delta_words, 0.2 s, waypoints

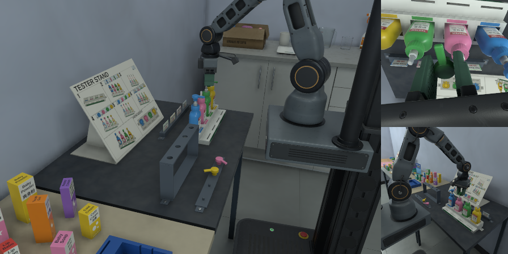R 86 401 1262, 0 100 -1, -3 -1 -100, 25. Base. Camera 609, 1 44 90, 100 -2 0

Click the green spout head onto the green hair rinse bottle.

R left 6 down 2 away 44 cw 12 close 10 B500500500
